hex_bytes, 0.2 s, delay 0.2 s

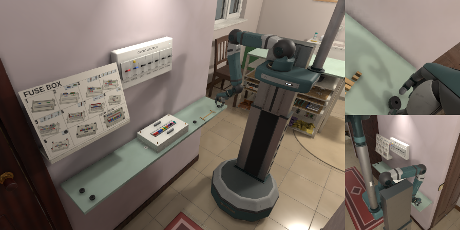R 398 910 1521, -5 100 7, -60 -9 80, 21, tips 15 21 124, 16 72 125, 6 44 75. Base. Camera 936, 1 56 83, 100 -3 0

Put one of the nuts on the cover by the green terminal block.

7FF804805800800800C6D800800800800800800800800800800800800
